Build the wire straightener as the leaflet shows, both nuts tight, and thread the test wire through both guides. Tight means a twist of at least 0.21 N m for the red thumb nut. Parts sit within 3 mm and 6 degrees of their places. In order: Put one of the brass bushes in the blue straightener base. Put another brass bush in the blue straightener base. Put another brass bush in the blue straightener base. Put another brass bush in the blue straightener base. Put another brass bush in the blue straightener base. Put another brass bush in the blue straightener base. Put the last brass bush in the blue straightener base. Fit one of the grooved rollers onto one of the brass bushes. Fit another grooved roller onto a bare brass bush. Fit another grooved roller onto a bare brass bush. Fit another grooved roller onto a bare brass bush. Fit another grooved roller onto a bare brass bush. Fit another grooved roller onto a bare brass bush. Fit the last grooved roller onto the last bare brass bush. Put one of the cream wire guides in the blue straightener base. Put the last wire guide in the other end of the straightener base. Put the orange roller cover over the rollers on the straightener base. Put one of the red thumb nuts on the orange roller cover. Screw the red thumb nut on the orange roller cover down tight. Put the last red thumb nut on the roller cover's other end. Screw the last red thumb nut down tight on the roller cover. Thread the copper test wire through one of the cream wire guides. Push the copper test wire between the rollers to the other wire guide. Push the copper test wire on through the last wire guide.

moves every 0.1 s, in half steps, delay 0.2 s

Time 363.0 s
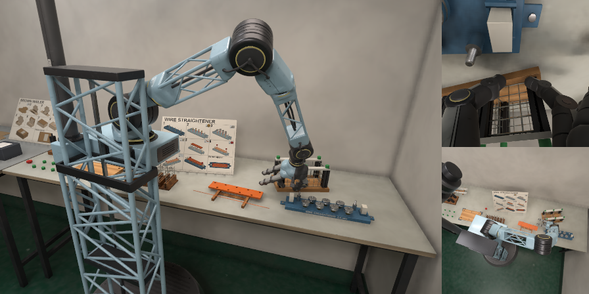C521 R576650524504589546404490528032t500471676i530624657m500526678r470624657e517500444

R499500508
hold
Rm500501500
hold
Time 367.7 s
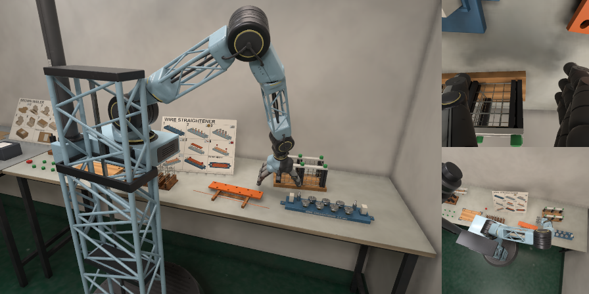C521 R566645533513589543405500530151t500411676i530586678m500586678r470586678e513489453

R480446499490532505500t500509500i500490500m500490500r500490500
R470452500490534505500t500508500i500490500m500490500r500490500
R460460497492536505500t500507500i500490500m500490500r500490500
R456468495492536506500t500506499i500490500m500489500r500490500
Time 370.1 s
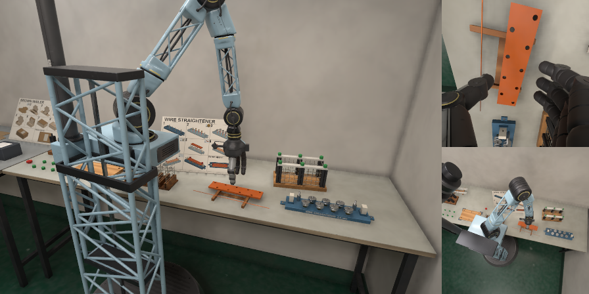C521 R512640524502600499530500595074t500450676i530547678m500548678r470547678e485458524

R498534498502508502500
hold
R500502500
hold
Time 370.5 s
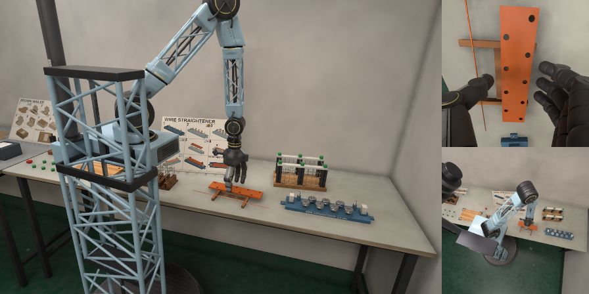C521 R511648524500600500538500593074t500450676i530547678m500548678r470547678e494464522

hold
R500514502t500503500i500497500m500496500r500496500
R498528502t500505500i500495500m500495500r500495500
R500530502i500495500m500495500r500495500
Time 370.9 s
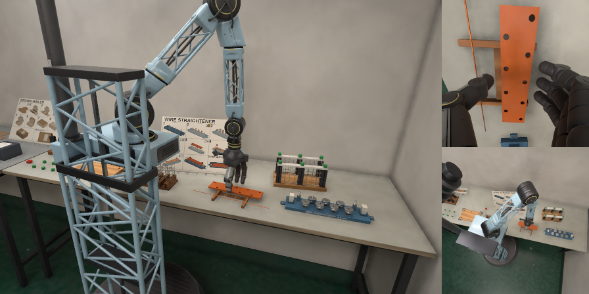C521 R511649524500600500538500593073t500451676i530547678m500547678r470547678e496465521

R500522500t500505500i500495500m500495500r500495500
R498510500t500505500i500495500m500495500r500495500
R498504500t500505500i500495500m500495500r500495500
Rt500505500i500495500m500495500r500495500
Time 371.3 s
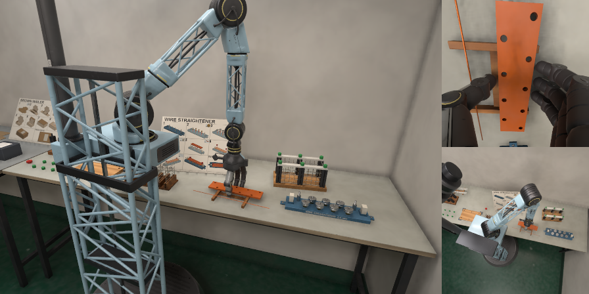C521 R511654524500600500538500593063t500455676i530542678m500541678r470541678e500469521

Rt500506500i500495500m500495500r500494500
Rt500501500i500499500m500499500r500499500
Rt500508498i500497499m500496499r500496499
Rt500517496i500493499m500492498r500492498
Rt500523493i500489497m500488497r500488497
Rt500522494i500489498
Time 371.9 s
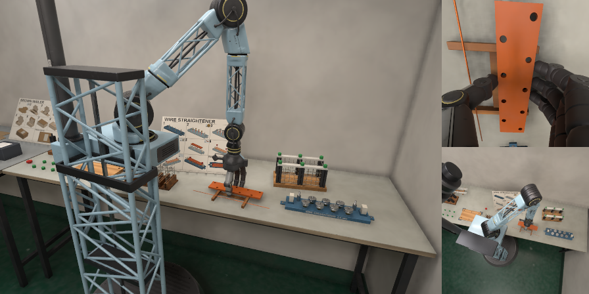C521 R511654524500600500538500593054t500459676i530537678m500537678r470537678e501470520

R500496500t500522494i500488498m500488498r500488498
R502482500
R504464498
R516442493
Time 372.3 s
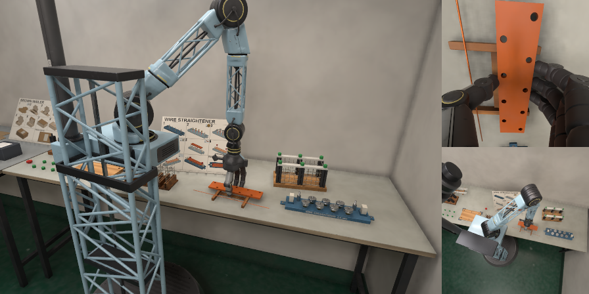C521 R511654524500600500538500593052t500461676i530536678m500536678r470537678e500469520

R531426488500498500500
R559432476e445460514
R580448467498498500500e472482508
R596468462498496500500e502502498
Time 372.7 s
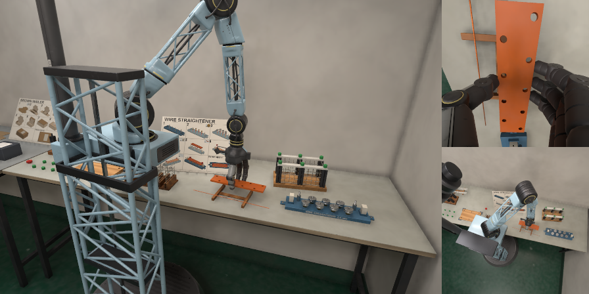C521 R516641522500600501537499593052t500461676i530536678m500536678r470536678e487459522

R600482458e522514493
R598492458500498500500e533524488
R600498458500496498500
R600500458
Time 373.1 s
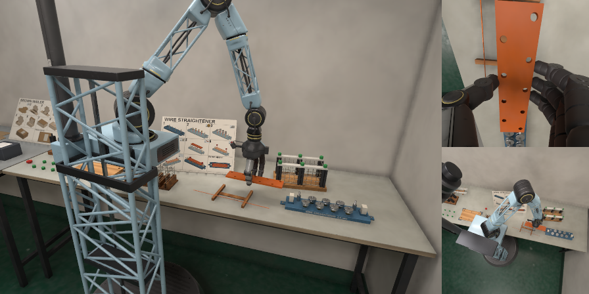C521 R536635514499600500535500594052t500461676i530536678m500536678r470536678e491461520

R600498460500498498500
R598498458498496498500
R600498458
R600498458500498498500
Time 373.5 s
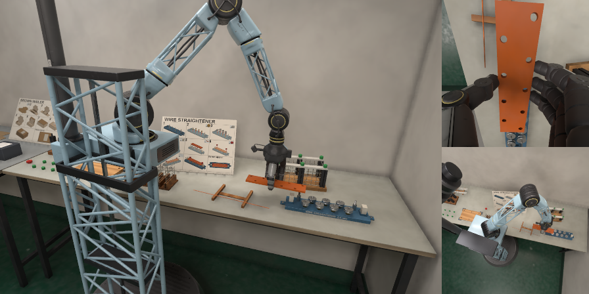C521 R558635505499600500532500595052t500461676i530536678m500536678r470536678e501468516

R600498458500498498500e543542481
R598498458500496498500e543544483
R598500460e545548479
R596504462500498498500e545552477
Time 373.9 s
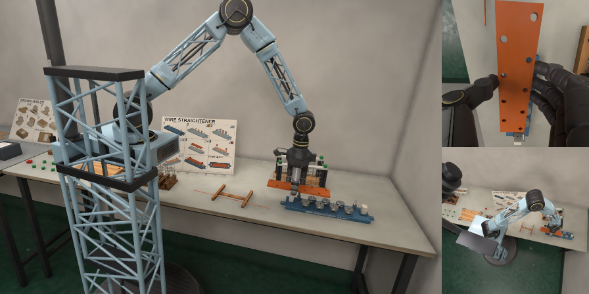C521 R580635495499600500530500595052t500461676i530536678m500536678r470536678e511478511

R588510462500498498500e543554477
R564516474
R539520483
R518512495
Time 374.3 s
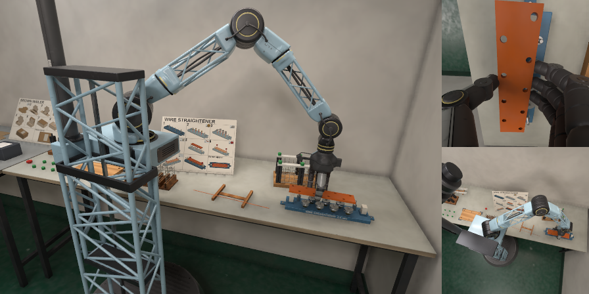C521 R600637487499600500529500596052t500461676i530536678m500536678r470536678e520490507

hold
R498496500
hold
R500498500500500498500
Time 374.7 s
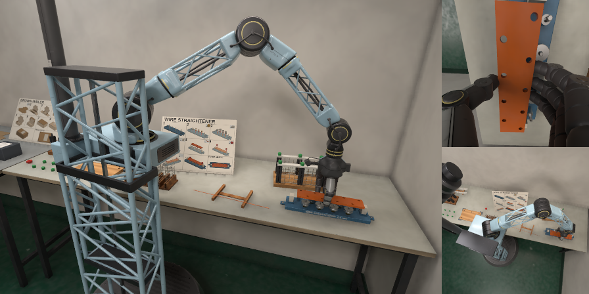C521 R604640486499600500528500596052t500461676i530536678m500536678r470536678e522492506

R503500508
R503502518
R503504522502498498500
R503502522
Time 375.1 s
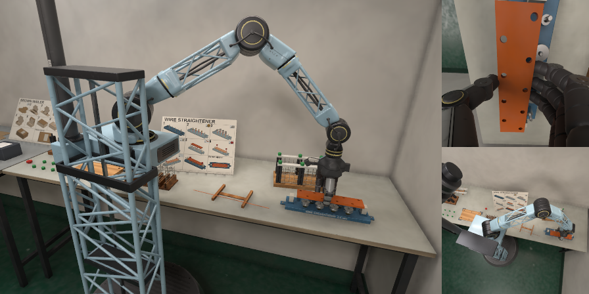C521 R604640487500600500529500596052t500461676i530536678m500536678r470536678e522492507

R501502518500500498500
R501502520500500498500
R501504514
R502504504
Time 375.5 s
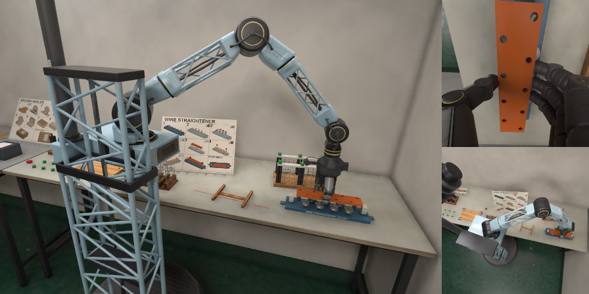C521 R605641492501600501528499596052t500461676i530536678m500536678r470536678e522493509

R500506498
R500508500
R498512500m500488497r500487497
R498516500
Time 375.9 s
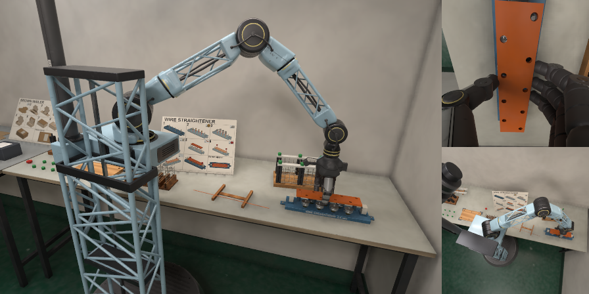C521 R605643493501600501528499596052t500461676i530536678m500536678r470536678e522494509

R498514500
R500510500
R500506500
R500504500
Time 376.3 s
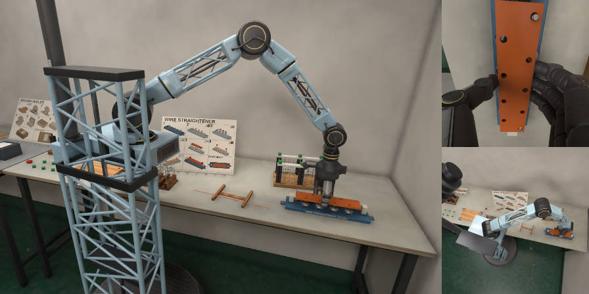C521 R605646493501600501528499596052t500461676i530536678m500536678r470536678e524496508

hold
R498502500500500498500
hold
hold
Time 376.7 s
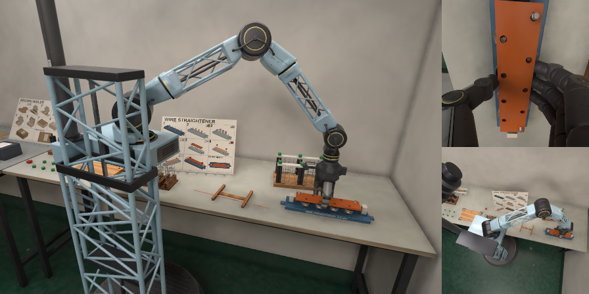C521 R605647493501600501528498596052t500461676i530536678m500536678r470536678e524496508

Rt500516496i500491498m500491498r500490498
Rt500506499i500497499m500497499r500497499
Rt500499500i500501500m500501500r500501500
R500500500
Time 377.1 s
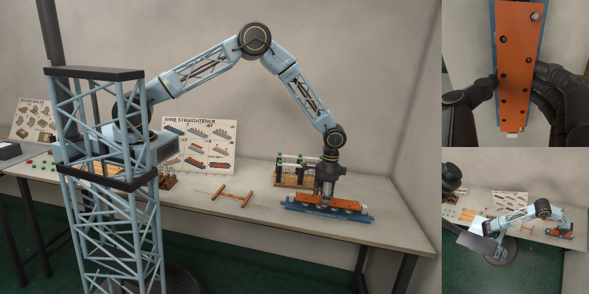C521 R605647493502600502528498596053t500460676i530536678m500536678r470536678e524496507

R500498500i500501501m500501500r500501500
Rt500499500m500501500r500501500
R500496500t500498500i500503500m500503500r500503500
R500492500t500493500i500507500m500507500r500507500
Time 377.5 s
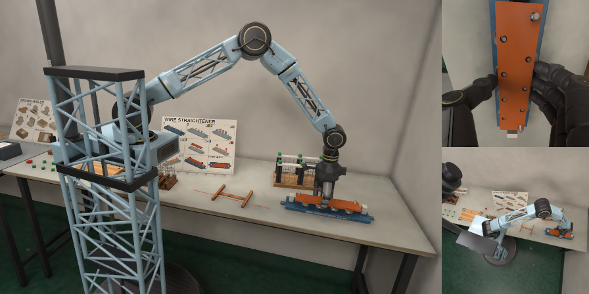C521 R605647493502600502528498596056t500458676i530538678m500538678r470538678e524496508

R498478500498500502500t500493500i500508500m500507500r500507500
R492464501496500502500t500496500i500505500
R474456502
R458456499
